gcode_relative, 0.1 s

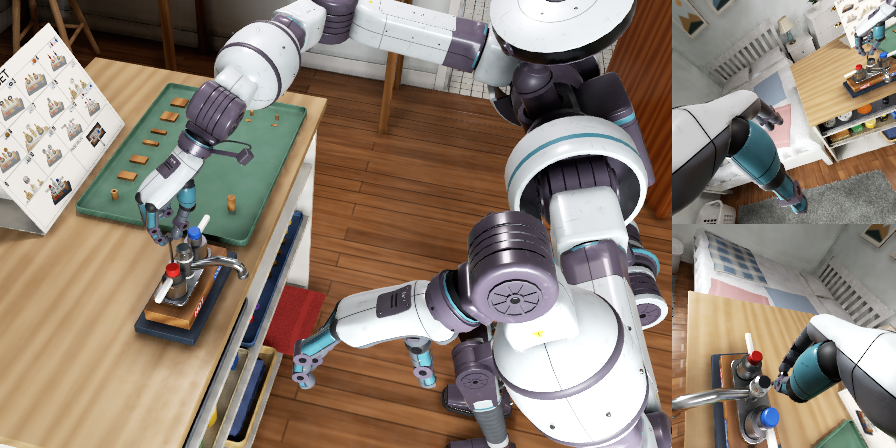R 813 250 1000, 4 4 -100, 75 66 5, 0, tips 23 46 153, 25 73 154, 9 56 79. L 451 679 1228, 1 0 -100, -100 0 -1, 119, tips 21 14 152, 30 -130 154, 6 -130 154. Camera 505 1171 1927, 0 -73 -68, -100 -6 6

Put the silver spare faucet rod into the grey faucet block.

T1 G91 G1 X0.2 Y0.1 Z-1.1
